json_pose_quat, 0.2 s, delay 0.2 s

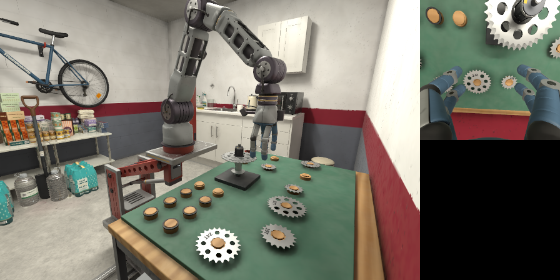R 772 -66 175, 0 1 -100, -11 99 1, 93, tips 19 -55 147, 18 54 147, -18 54 147, -18 -54 147. Camera 994 -657 359, -59 77 -24, 80 61 1
{"arm": {"position": [0.772, -0.066, 0.175], "rotation": [0.001, -0.053, 0.999, 0.004], "gripper": 0.093, "thumb": [0.019, -0.055, 0.147], "index": [0.018, 0.054, 0.147], "middle": [-0.018, 0.054, 0.147], "ring": [-0.018, -0.054, 0.147]}}

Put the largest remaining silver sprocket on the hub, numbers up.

{"arm": {"position": [0.849, -0.099, 0.120], "rotation": [0.005, -0.108, 0.994, 0.002], "gripper": 0.114, "thumb": [0.019, -0.065, 0.147], "index": [0.018, 0.065, 0.147], "middle": [-0.018, 0.065, 0.147], "ring": [-0.018, -0.065, 0.147]}}
